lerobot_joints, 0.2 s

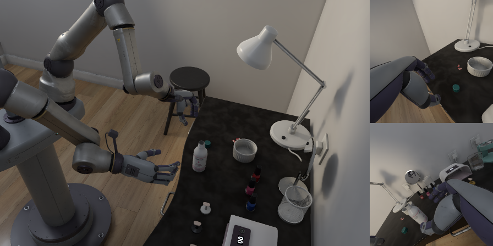R joints -25 58 102 -15 -40 65, 627 146 890, 13 92 -38, 99 -14 0, 68, tips 17 9 137, 26 93 138, 6 93 138, -16 94 134. L joints -1 33 117 -87 61 166, 558 376 880, 31 7 -95, 5 -100 -6, 44, tips 16 -21 137, 25 -82 138, 5 -82 138, -11 -31 88. Camera 1032 -367 1631, -42 62 -66, 81 59 5
{"right_j1.pos": -25.1, "right_j2.pos": 58.1, "right_j3.pos": 101.6, "right_j4.pos": -15.0, "right_j5.pos": -39.7, "right_j6.pos": 65.3, "right_grip.pos": 64, "right_thumb_x.pos": 16.6, "right_thumb_y.pos": 8.9, "right_thumb_z.pos": 136.6, "right_index_x.pos": 26.3, "right_index_y.pos": 93.1, "right_index_z.pos": 138.2, "right_middle_x.pos": 5.5, "right_middle_y.pos": 93.4, "right_middle_z.pos": 137.6, "right_ring_x.pos": -15.6, "right_ring_y.pos": 93.9, "right_ring_z.pos": 134.0, "left_j1.pos": -1.0, "left_j2.pos": 33.1, "left_j3.pos": 117.0, "left_j4.pos": -87.0, "left_j5.pos": 60.5, "left_j6.pos": 166.0, "left_grip.pos": 42, "left_thumb_x.pos": 16.3, "left_thumb_y.pos": -21.1, "left_thumb_z.pos": 136.6, "left_index_x.pos": 25.2, "left_index_y.pos": -81.9, "left_index_z.pos": 138.1, "left_middle_x.pos": 5.5, "left_middle_y.pos": -81.5, "left_middle_z.pos": 137.5, "left_ring_x.pos": -10.9, "left_ring_y.pos": -30.8, "left_ring_z.pos": 88.4}

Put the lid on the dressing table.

{"done": true}
